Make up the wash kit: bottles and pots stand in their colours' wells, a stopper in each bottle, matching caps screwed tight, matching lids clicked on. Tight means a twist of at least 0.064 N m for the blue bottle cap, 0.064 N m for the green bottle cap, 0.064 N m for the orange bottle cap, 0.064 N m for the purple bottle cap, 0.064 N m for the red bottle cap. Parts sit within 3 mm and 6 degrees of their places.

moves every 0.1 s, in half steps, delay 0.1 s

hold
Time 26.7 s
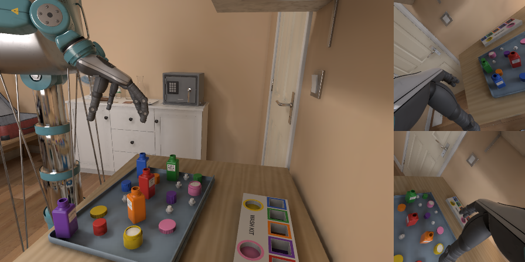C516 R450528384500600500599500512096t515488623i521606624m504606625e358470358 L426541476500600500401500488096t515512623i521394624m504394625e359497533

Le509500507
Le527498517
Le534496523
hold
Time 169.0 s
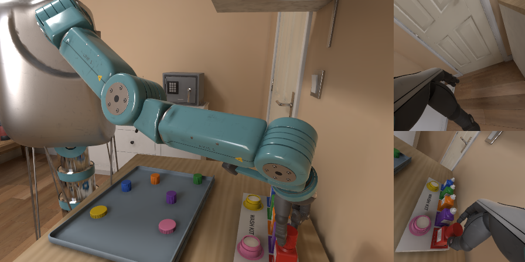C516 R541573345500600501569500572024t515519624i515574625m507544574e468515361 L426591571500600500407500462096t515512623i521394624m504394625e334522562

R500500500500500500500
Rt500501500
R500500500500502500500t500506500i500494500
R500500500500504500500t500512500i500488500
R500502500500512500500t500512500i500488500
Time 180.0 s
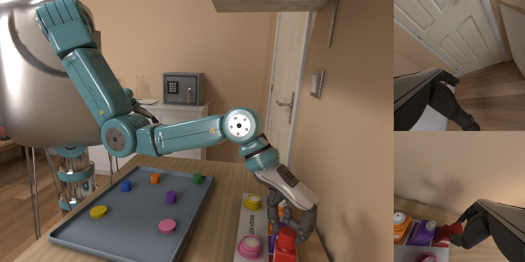C516 R541574345500600501560501420013t515527624i516566625m506543566e460538391 L426591571500600500407500462096t515512623i521394624m504394625e334522562

R502500502500610502500
R502500502500608502500
R502500502500594502500m500501499
R502500502500572502500
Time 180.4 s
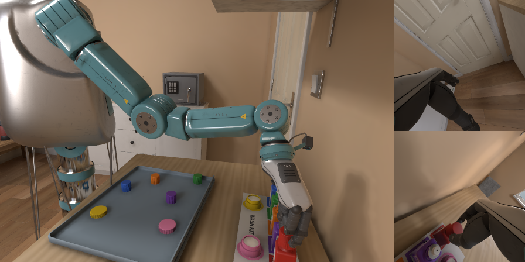C516 R541574345501600501486501401013t515527624i516566625m506543564e477523394 L426591571500600500407500462096t515512623i521394624m504394625e334522562

R500498502500540502500
R500498502500514502500
hold
hold
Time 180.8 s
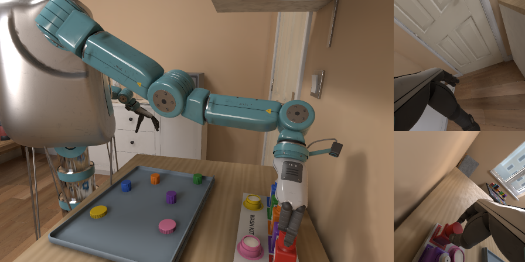C516 R541574345500600500461500408013t515527624i516566625m506544563e482515392 L426591571500600500407500462096t515512623i521394624m504394625e334522562

hold
R500500500500498500500t502511497i501489497
R500500500500494500500t500502500i500498500
R500500500500484500500t500499500i500501500
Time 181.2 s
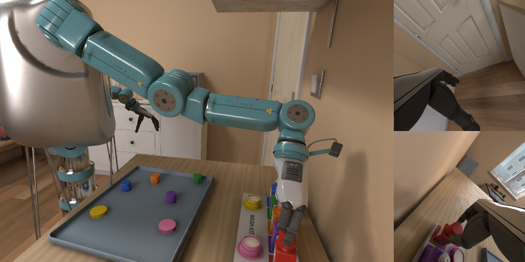C516 R541574345500600500463500407014t515526624i515567625m506544563e481516392 L426591571500600500407500462096t515512623i521394624m504394625e334522562

R500500500500472500500t500499500i500501500
R500500500502446498500t500498500i500502500
R500500500502422498500t500498500i500502500
R498502500500404500500t500495500i500505500m500499503
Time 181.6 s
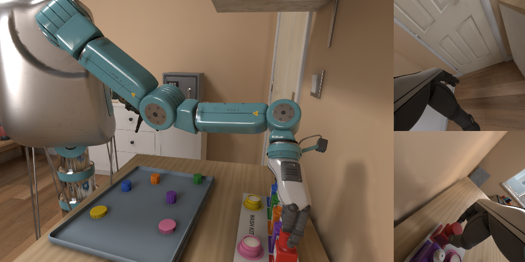C516 R541574345500600501499501400018t515524624i515569626m506544563e472529395 L426591571500600500407500462096t515512623i521394624m504394625e334522562

R500500500498394500500m500500506
R500500498498390498500m500499507e426548457
R500500498500388498500m500500506
R500498498500388500500m500500505
